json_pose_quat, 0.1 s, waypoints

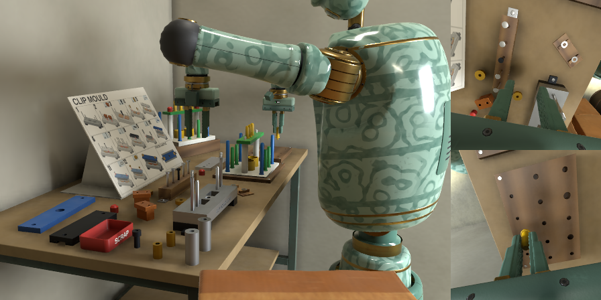R 438 -384 925, 1 -1 -100, 98 17 0, 11. L 461 157 991, 1 0 -100, -99 -17 -1, 34. Base. Camera -177 1209 1198, 45 -87 -20, -88 -47 1
{"right": {"position": [0.438, -0.384, 0.925], "rotation": [0.005, 0.643, 0.766, -0.002], "gripper": 0.011}, "left": {"position": [0.461, 0.157, 0.991], "rotation": [0.001, -0.764, 0.645, -0.003], "gripper": 0.034}, "base": [0.000, 0.000, 0.000]}

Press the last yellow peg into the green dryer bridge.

{"right": {"position": [0.440, -0.269, 0.978], "rotation": [0.001, 0.643, 0.766, 0.002], "gripper": 0.000}, "left": {"position": [0.461, 0.156, 0.991]}}
